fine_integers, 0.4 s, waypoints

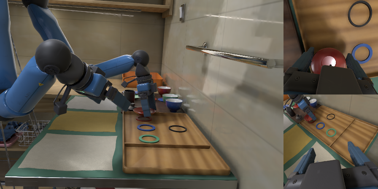R 454 -333 975, 54 61 -57, 75 -66 0, 94. L 606 36 847, 24 -9 -97, -33 -94 0, 92. Base. Camera 484 -1059 1159, 7 97 -22, 100 -6 6
45406,-33333,97476,-22710,-10281,-11838,9400,60607,3595,84710,30275,-5109,3935,9217,0,0,0

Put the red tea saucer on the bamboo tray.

45400,-33328,97480,-22707,-10280,-11839,9400,60642,3536,83937,30292,-5071,3950,8643,-3,1,-1
